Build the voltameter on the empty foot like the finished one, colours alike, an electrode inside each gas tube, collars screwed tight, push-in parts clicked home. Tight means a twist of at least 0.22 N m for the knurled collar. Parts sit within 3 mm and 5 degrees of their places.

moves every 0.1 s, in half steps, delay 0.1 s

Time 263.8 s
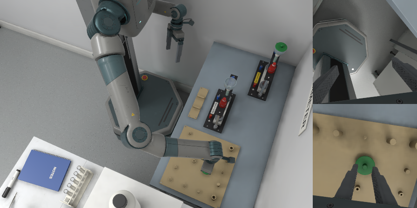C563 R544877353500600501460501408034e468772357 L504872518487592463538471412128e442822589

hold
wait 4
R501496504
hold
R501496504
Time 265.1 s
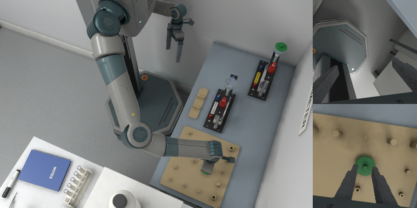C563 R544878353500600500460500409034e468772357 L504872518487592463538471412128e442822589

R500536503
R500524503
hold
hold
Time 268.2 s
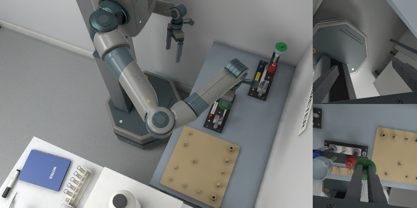C563 R563809410500600500460500408012e492749360 L504872518487592463538471412128e442822589

R528424609
R527438605
R523470586
R517500562
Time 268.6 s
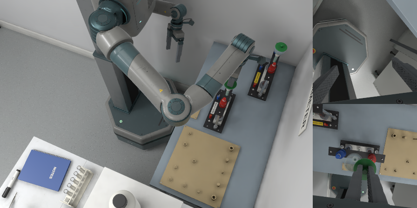C563 R568797428499600500460500408012e506743369 L504872518487592463538471412128e442822589

R510528536
R502538516
R499530506
hold
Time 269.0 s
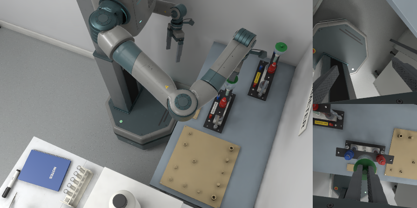C563 R570801434499600500460500408012e512745374 L504872518487592463538471412128e442822589

hold
hold
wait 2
R497498500
R496500498
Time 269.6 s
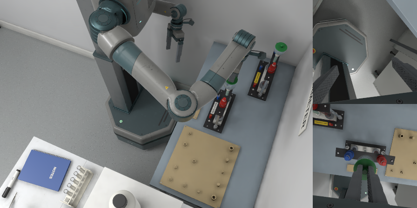C563 R570803434499600500460500408012e512746374 L504872518487592463538471412128e442822589

hold
hold
hold
R498508501
R497516500
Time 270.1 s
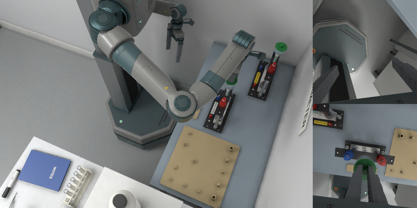C563 R570803434499600500460500408012e511746374 L504872518487592463538471412128e442822589

R497522500
R497520500
hold
hold
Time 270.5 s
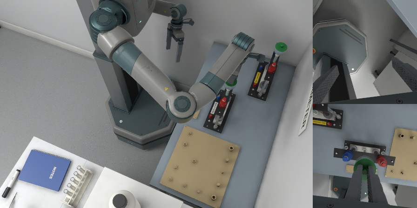C563 R570806433499600500460500408012e511748374 L504872518487592463538471412128e442822589

R498500501
hold
hold
R498508501
R498516501
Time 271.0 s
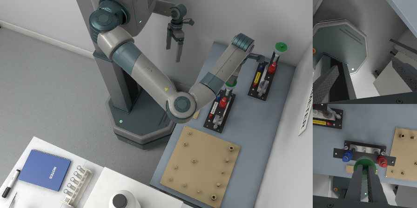C563 R570807434499600500460500408012e511749374 L504872518487592463538471412128e442822589

R498524501
R497530502
R497532500
R497528500
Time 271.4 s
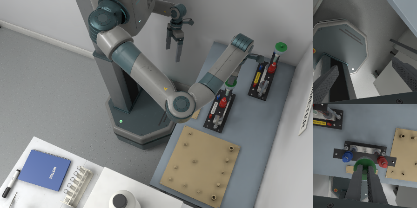C563 R570808434500600500460500408012e511750374 L503872518487592463538470412128e442822589

R497522500
R497512500
R497504500
R497496500
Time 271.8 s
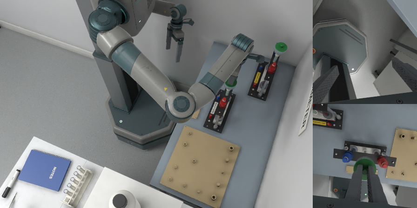C563 R570808434500600500460500408012e511750374 L504872518487592463538471412128e442822589

R496494501
hold
hold
R496494501498500501518
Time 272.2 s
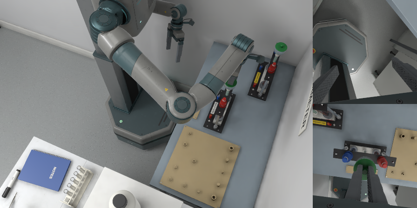C563 R570808434500600500460500408012e510750374 L504872518487592463538471412128e442822589

hold
R498494501
R498498501500500500500
R498496501
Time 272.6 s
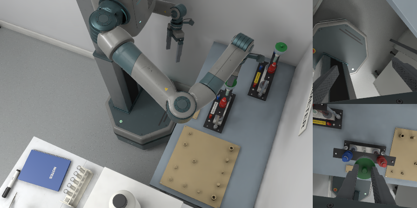C563 R570807434499600500460499408030e511749374 L504872518487592463538471412128e442822589

R498482501
R496464501e502476496
R489448498e498468491
R474440495e491466484
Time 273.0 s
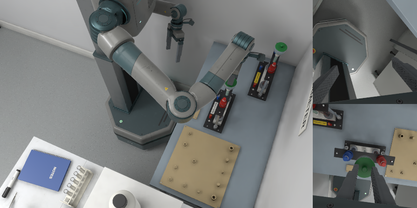C563 R570804434500600500460500408030e511748374 L504872518487592463538471412128e442822589

R445452487e471476469
R413472478
R387490471
R380496468
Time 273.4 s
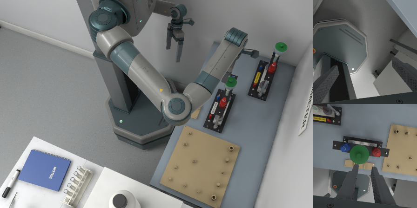C563 R560797431500600500460500408030e507743369 L504872518487592463538471412128e442822589

R397498473
R424498483
R457500493
hold
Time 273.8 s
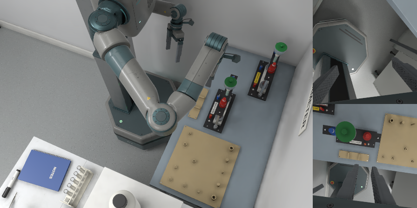C563 R543796427501600500460500408030e494744360 L504872518487592463538471412128e442822589

hold
hold
hold
hold
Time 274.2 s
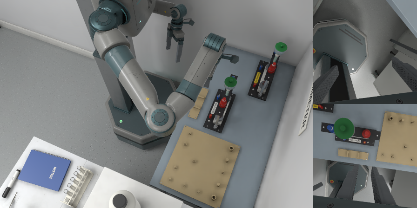C563 R542797427500600500460500408030e493744360 L504872518487592463538471412128e442822589

hold
hold
R498498501
hold
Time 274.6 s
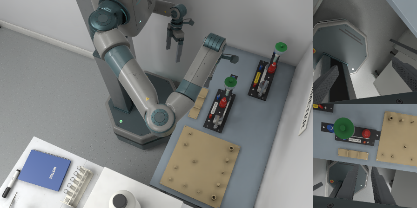C563 R542797427500600500460500408030e493744360 L504872518487592463538471412128e442822589

hold
hold
hold
hold
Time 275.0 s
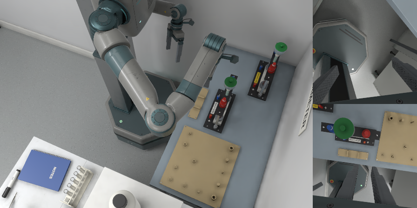C563 R542797426500600500460500408030e493744360 L504872518487592463538471412128e442822589

done
